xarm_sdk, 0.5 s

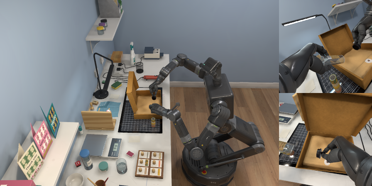R 540 -111 153, -7 49 -87, 97 -18 -18, 0, tips 16 40 124, 17 51 126, 6 45 64, -10 43 57, -21 42 52. L 536 99 182, 41 -51 -76, -75 29 -59, 31, tips 16 -23 124, 25 -69 125, 7 -69 125, -10 -43 56, -22 -42 51. Base. Camera 494 1442 1436, 8 -78 -63, -100 -7 -5
right.set_servo_cartesian([540.1, -110.7, 153.1, -168.0, -27.6, 73.7])
right.set_gripper_position(0)
right.move_thumb(15.7, 40.1, 124.1)
right.move_index(17.2, 51.4, 125.7)
right.move_middle(6.4, 44.7, 64.1)
right.move_ring(-9.7, 42.9, 57.1)
right.move_little(-21.3, 41.7, 52.1)
left.set_servo_cartesian([535.7, 99.4, 182.4, -141.9, -15.2, -122.9])
left.set_gripper_position(278)
left.move_thumb(16.3, -22.6, 124.1)
left.move_index(24.9, -68.8, 125.1)
left.move_middle(7.1, -69.1, 125.1)
left.move_ring(-10.2, -43.0, 55.8)
left.move_little(-22.0, -42.0, 50.9)
base.move(0.0, 0.0, 0.0)

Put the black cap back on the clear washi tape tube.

right.set_servo_cartesian([540.2, -101.4, 152.5, -168.0, -27.6, 73.7])
right.move_thumb(18.0, 48.5, 121.3)
right.move_index(17.8, 46.5, 124.3)
right.move_middle(6.4, 44.6, 64.2)
right.move_ring(-9.8, 43.0, 56.8)
right.move_little(-20.9, 41.7, 52.3)
left.set_servo_cartesian([536.8, 59.6, 147.0, -124.7, -36.9, -130.4])
left.set_gripper_position(145)
left.move_thumb(20.3, -60.5, 109.1)
left.move_index(21.7, -49.6, 119.0)
left.move_middle(5.8, -50.1, 117.6)
left.move_ring(-10.6, -42.5, 55.6)
left.move_little(-21.6, -42.0, 50.8)
base.move(0.0, -0.2, 0.0)
